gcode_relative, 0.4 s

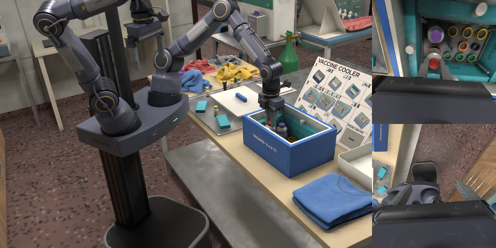R 332 -201 504, 0 0 -100, 0 -100 0, 110. L 548 223 120, 0 0 -100, 89 -46 0, 24. Base. Camera 1124 -1027 883, -56 68 -48, 80 59 -10

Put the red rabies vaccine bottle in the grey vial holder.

T2 G91 G1 X0.0 Y-0.3 Z-3.8 A0.0 B0.0 C0.0 S0.0
